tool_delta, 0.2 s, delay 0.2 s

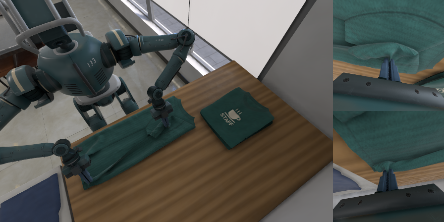R -427 809 103, 33 78 -53, 85 0 52, 3. L -49 803 390, 21 90 -37, 85 1 52, 4. Base. Camera 849, -5 86 51, 100 6 0

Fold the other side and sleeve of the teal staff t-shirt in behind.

R499498498500500500515 L501500499500500499516 B500500500
